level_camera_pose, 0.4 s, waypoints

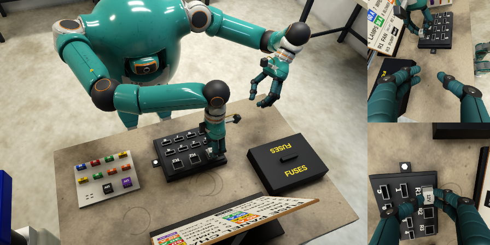R 105 738 465, 5 99 -10, 34 -11 -93, 15, tips 0 -16 144, 12 16 146, -12 16 146. L 259 662 613, -42 78 -45, -43 27 86, 32, tips 0 25 145, 12 -24 147, -12 -24 147. Base. Camera 814, 1 79 61, 100 -1 0
R526684366505599490534489407015t500500500i500500500m500500500 L565665403458578455457527586032t500500500i500500500m500500500 B500500500

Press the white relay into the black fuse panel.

R526689366505599490534489407000t500533481i500472486m500472486 Lt500499500
